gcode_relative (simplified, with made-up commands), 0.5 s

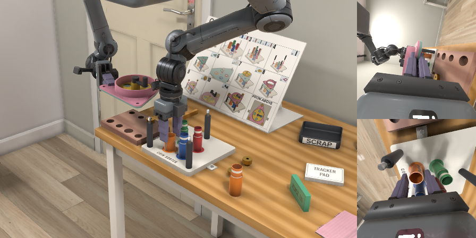R 171 31 50, 0 0 -100, 100 -1 0, 43. L 169 309 127, -40 -92 -2, 0 2 -100, 9. Base. Camera -777 -927 770, 64 63 -44, 70 -71 2

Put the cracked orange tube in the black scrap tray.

T1 G91 G1 X0.3 Y0.2 Z-6.7 A0.0 B0.0 C0.0 S40.3
T2 G91 G1 X0.0 Y0.0 Z0.0 A0.0 B0.0 C0.0 S0.0
